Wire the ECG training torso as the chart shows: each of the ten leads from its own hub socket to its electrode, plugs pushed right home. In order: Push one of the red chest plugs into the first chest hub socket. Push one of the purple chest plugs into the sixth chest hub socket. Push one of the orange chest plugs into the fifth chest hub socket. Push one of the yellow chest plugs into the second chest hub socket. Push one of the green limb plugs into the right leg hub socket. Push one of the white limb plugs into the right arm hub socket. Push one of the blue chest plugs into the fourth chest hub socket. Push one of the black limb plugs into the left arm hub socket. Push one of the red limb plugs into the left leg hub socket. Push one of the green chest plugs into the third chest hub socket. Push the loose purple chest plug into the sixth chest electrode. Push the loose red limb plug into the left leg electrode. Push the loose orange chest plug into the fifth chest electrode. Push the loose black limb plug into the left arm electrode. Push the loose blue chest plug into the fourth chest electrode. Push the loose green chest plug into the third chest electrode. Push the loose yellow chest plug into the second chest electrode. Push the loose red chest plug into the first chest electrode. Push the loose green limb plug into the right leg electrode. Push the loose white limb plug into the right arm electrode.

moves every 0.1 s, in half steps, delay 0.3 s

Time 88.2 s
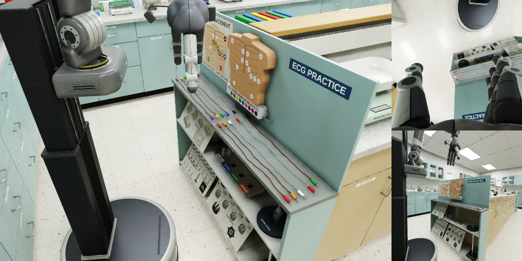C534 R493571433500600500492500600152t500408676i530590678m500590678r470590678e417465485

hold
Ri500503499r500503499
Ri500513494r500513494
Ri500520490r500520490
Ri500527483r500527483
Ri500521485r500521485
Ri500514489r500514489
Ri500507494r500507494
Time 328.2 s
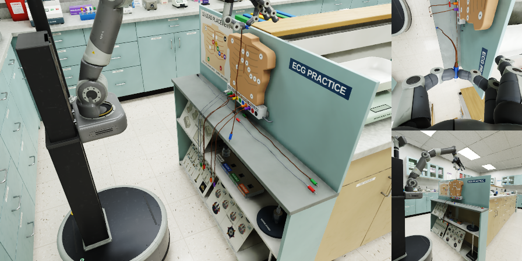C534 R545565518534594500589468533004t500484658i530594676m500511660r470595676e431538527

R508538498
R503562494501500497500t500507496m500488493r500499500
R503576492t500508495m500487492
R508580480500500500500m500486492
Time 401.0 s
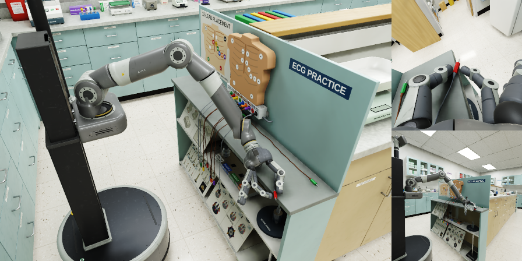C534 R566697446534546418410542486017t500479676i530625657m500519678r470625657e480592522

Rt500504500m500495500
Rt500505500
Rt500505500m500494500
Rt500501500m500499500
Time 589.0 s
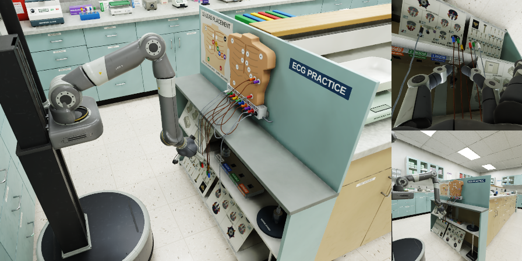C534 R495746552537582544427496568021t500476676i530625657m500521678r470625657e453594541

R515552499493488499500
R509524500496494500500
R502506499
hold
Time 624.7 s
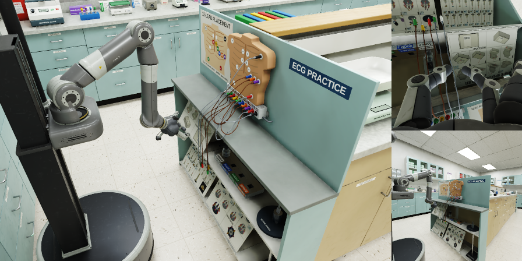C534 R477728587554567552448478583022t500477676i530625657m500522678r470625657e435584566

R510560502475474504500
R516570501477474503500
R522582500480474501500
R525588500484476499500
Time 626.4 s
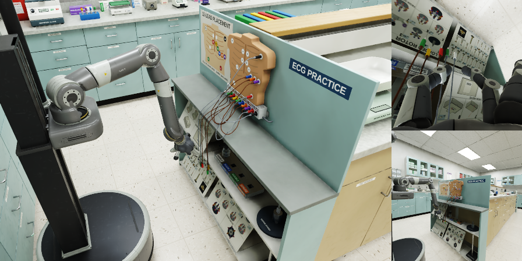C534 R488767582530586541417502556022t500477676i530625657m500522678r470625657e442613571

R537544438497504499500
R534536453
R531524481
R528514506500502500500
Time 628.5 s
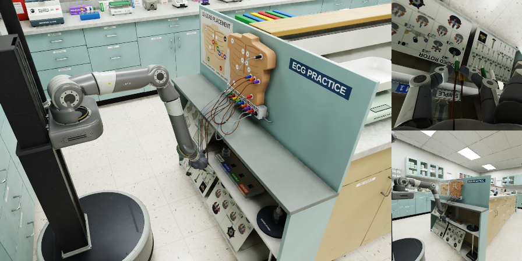C534 R507783570538586534427505569011t500481676i530625657m500515678r470625657e449631562

Rt500524488i500493506m500463478r500493506
Rt500527486i500492506m500460475r500492506
Ri500492506m500459475r500492506
Ri500492506r500492506
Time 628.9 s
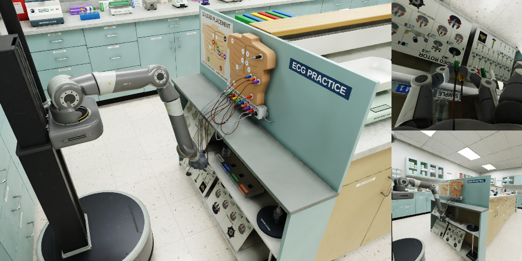C534 R507783570538586534427505569006t500484675i530622660m500513678r470622659e449631562

Ri500492505r500492505
Ri500492505r500492505
R499498498i500492505r500492505
R488492486i500492505r500492505
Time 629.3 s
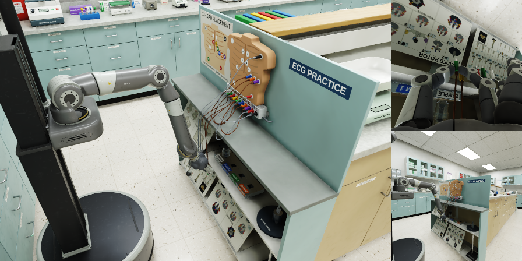C534 R507783570538586534427505568005t500484675i530612667m500513677r470612667e449631562

R473482474i500492505r500492504
R456460471504504498500i500494503r500492504
R444440480505510497500
R441426499510514497500
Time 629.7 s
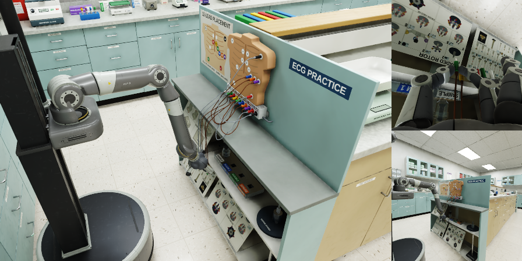C534 R505782568538586534427505569005t500484675i530602673m500513677r470602673e449629562

R441418517512518498500i500497501r500498501
R443412525514522497500
R444412532513522495500
R451412531516522496500
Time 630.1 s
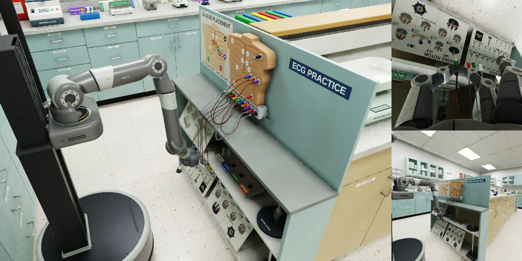C534 R493767566543583536434502575005t500484675i530597675m500513677r470596676e446613565

R455412530519524497500
R469420523521526498500
R482432521524528499500
R491442518527528499500
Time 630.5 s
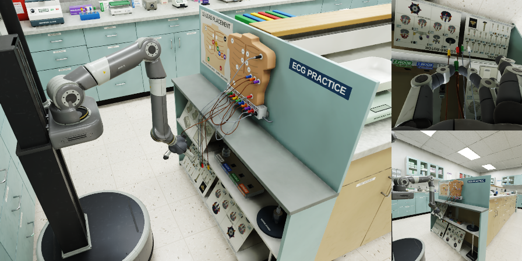C534 R482747572551578536448495585005t500484675i530595676m500512677r470595676e439595567

R497446515527526499500
R499448514526526498500
R499448512526528498500
R499450512526526498500
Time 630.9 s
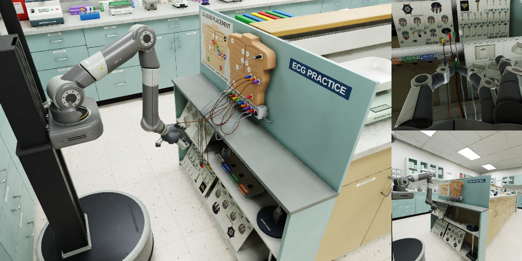C534 R478733576560571538467479592005t500484675i530595676m500512677r470595676e437585563

R499452512526526498500
R499452512527526499500
R499450514527526499500
R500450513526526498500
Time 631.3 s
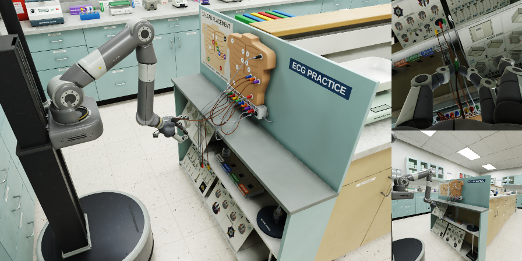C534 R478721578568562538485461591005t500484675i530595676m500512677r470595676e437579559

R499452512524526499500
R499452512524528499500
R499450512526528498500
R499450514526526498500
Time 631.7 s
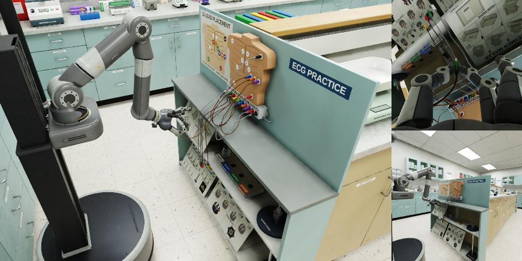C534 R478710581576555534504443582005t500484675i530595676m500512677r470595676e434572556

R500450513524526499500
R502446512524526499500
R503444510526526498500
R509440504525526496500
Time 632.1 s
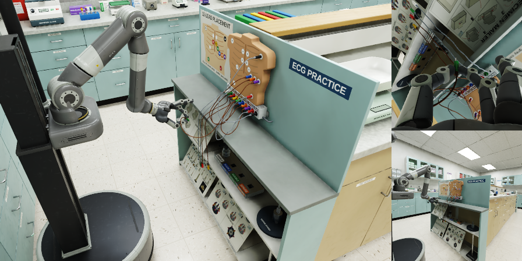C534 R478698584583548528519428567005t500484675i530595676m500512677r470595676e429566555

R516436501527524495500
R526430493528522492500
R535426484528522492500
R538424482528522490500e479466464
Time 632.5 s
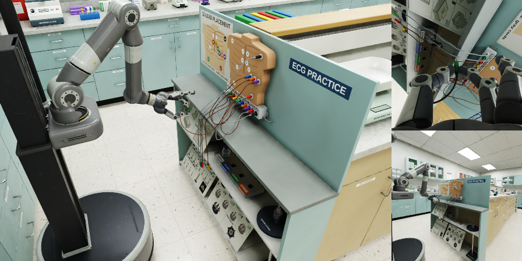C534 R479685585588542520529417547005t500484675i530595676m500512677r470595676e422558553

R542422480527522488500e480468466
R544422477527520488500
R542422478528520490500
R541422479528520490500
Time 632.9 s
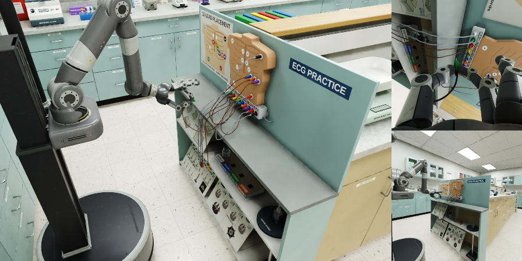C534 R487669581594533512530407522005t500484675i530595676m500512677r470595676e417550545

R543420479529520487500
R547420478529522487500
R551424477527520491500
R562436481522516491500
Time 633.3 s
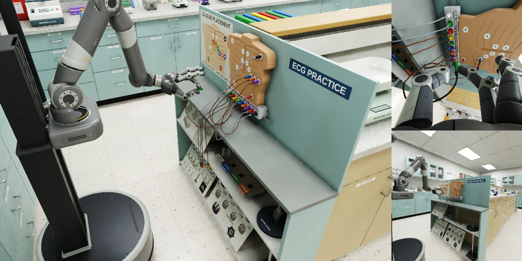C534 R496651577597524504524403496005t500484675i530595676m500512677r470595676e410543539

R572450482519514492500
R579468488512510493500
R582478493509504495500
R584486492505502497500e538518491
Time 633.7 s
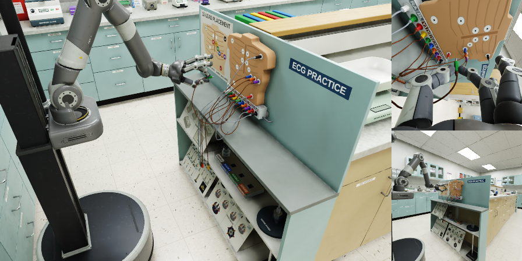C534 R509635572598516494514404474005t500484675i530595676m500512677r470595676e408541534

R580490494503502496500
R574496495
R567498499502498499500
R554500503
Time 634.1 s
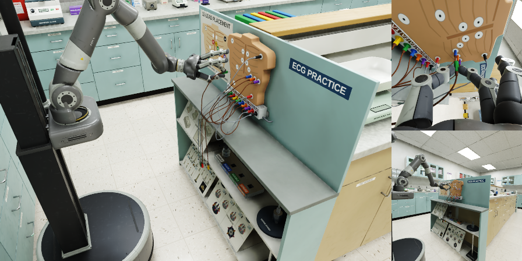C534 R528630569599514490510406468005t500484675i530595676m500512677r470595676e415545534

R539500509
R520502508
R504500503500500500500
hold
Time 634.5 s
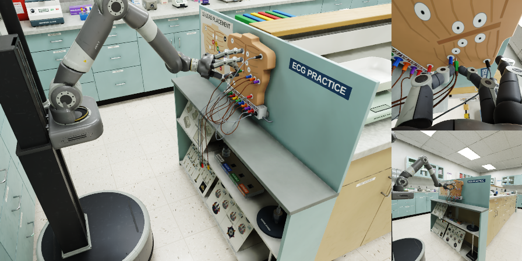C534 R542630570599513490509406467005t500484675i530595676m500512677r470595676e421549534

R498500501
hold
hold
R500500500
